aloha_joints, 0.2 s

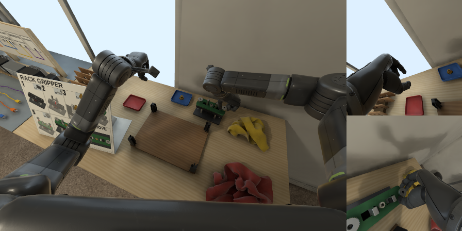R joints 83 32 -102 94 60 -105 145, 479 -231 101, 1 0 -100, 15 -99 0, 20, tips 15 29 125, 24 65 125, 6 64 125, -10 40 65, -22 39 59. L joints 39 23 -29 121 15 -88 33, 522 130 257, 35 -7 -93, -93 11 -36, 13, tips 15 -27 124, 15 -66 125, 6 -44 74, -10 -40 66, -21 -39 60. Torso joints 343. Base. Head 2 55. Camera 70 3 623, 56 2 -83, 4 -100 0
[0.688, 0.409, -0.508, 2.103, 0.266, -1.537, 0.579, 0.14, 0.015, -0.027, 0.124, 0.015, -0.066, 0.125, 0.006, -0.044, 0.074, -0.010, -0.040, 0.066, -0.021, -0.039, 0.060, 1.441, 0.561, -1.774, 1.633, 1.056, -1.833, 2.529, 0.21, 0.015, 0.029, 0.125, 0.024, 0.065, 0.125, 0.006, 0.064, 0.125, -0.010, 0.040, 0.065, -0.022, 0.039, 0.059, 0.343, 0.000, 0.000, 0.000, 0.036, 0.961]

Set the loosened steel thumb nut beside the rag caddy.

[0.688, 0.409, -0.508, 2.106, 0.267, -1.539, 0.579, 0.14, 0.015, -0.027, 0.124, 0.015, -0.067, 0.125, 0.006, -0.044, 0.073, -0.010, -0.040, 0.066, -0.021, -0.039, 0.060, 1.457, 0.604, -1.801, 1.710, 0.988, -1.769, 2.409, 0.06, 0.015, 0.030, 0.124, 0.024, 0.062, 0.125, 0.006, 0.064, 0.125, -0.010, 0.040, 0.066, -0.021, 0.039, 0.060, 0.343, 0.000, 0.000, 0.000, 0.036, 0.961]
